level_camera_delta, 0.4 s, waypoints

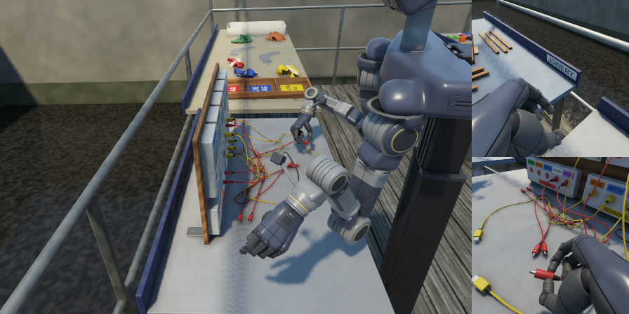R 285 746 1299, 21 84 -50, -90 -3 -43, 2, tips 18 33 107, 20 56 109, 6 44 64, -9 41 57, -21 40 52. L 8 566 540, -57 79 23, 41 3 91, 15, tips 15 -26 124, 15 -68 126, 6 -44 74, -10 -40 66, -21 -39 59. Base. Camera 809, -2 53 85, 100 3 0

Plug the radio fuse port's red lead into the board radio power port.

R472479518500534500498t500508496i501492495m500501499r499501499l500500500 L500500500500500500499t500500500i500500500m500500500r500500499l499500499
